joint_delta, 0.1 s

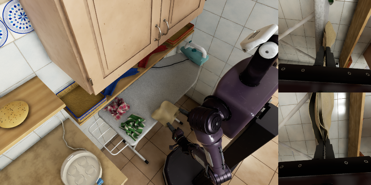R joints -13 11 -68 58 68 26 -52, 322 -49 893, 98 19 -6, 6 0 100, 3. L joints -37 5 -23 77 16 45 -87, 301 102 893, 98 -18 -9, 9 -2 100, 4. Torso joints 944. Base. Camera -28 653 2140, 44 -38 -81, -67 -74 -2

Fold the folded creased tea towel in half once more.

R497494503490505509504503 L500498501494503508499496 B500500500
